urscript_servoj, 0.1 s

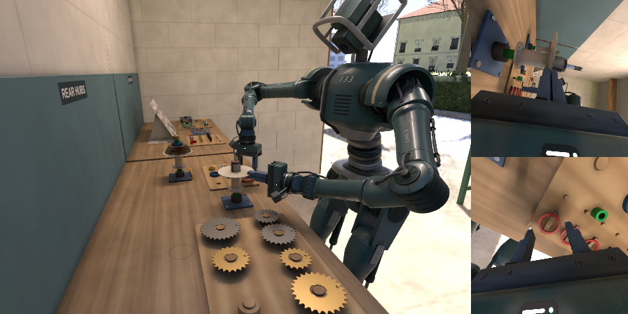R joints 86 47 -108 116 78 -72 26, 384 -181 49, 1 0 -100, 71 -71 0, 55. L joints 46 49 -93 117 -74 -32 34, 430 29 116, 67 -74 0, 0 -1 100, 1. Torso joints 465. Base. Camera 682 866 453, -22 -93 -30, -97 24 -2
servoj([1.5082, 0.8285, -1.8929, 2.0312, 1.3565, -1.2576, 0.4559]) # right
rq_move(128) # right
servoj([0.7988, 0.8627, -1.6241, 2.0380, -1.2867, -0.5620, 0.5884]) # left
rq_move(252) # left
set_torso([0.465])
set_base([0.000, 0.000, 0.0000])

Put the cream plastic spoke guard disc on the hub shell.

servoj([0.7958, 0.8609, -1.6242, 2.0334, -1.2930, -0.5624, 0.5938]) # left
rq_move(254) # left
